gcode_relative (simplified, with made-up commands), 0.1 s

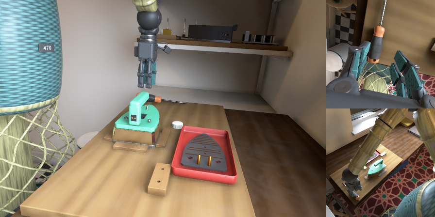R 466 209 103, 0 -1 -100, 15 -99 1, 54. Camera 798 -593 280, -29 90 -31, 94 32 5

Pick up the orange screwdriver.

G91 G1 X-0.9 Y4.2 Z-4.4 A-0.1 B-0.1 C1.2 S54.3
